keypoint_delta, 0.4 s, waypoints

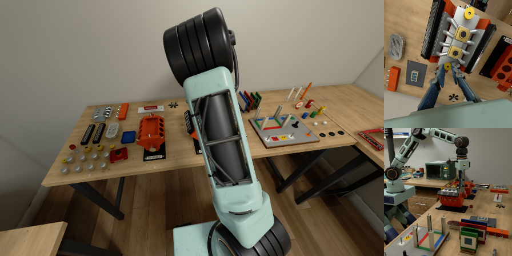R 45 434 584, -1 100 -1, -71 -1 -70, 19. Base. Camera 1393, 0 71 70, 100 0 0

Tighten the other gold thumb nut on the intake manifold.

R501500501521501501484501500 B500500500
